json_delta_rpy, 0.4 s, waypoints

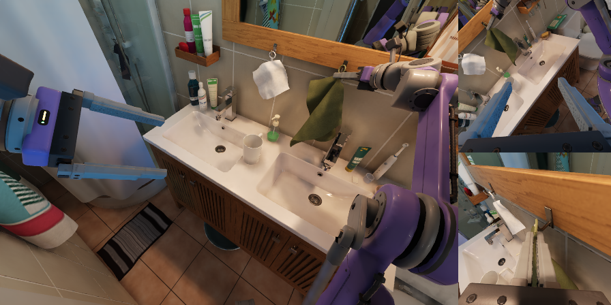R 612 -496 1253, 89 17 -42, 3 -95 -31, 5. L 259 63 1363, 21 -78 -59, -95 -1 -32, 80. Camera 36 -13 1580, 66 -11 -75, -17 -99 0

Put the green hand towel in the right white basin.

{"right": {"position": {"x": -24.3, "y": 24.8, "z": 8.6}, "rotation": {"roll": 1.0, "pitch": 0.4, "yaw": 0.0}, "grip": 0.00}, "left": {"position": {"x": -0.2, "y": 0.2, "z": 0.1}}}
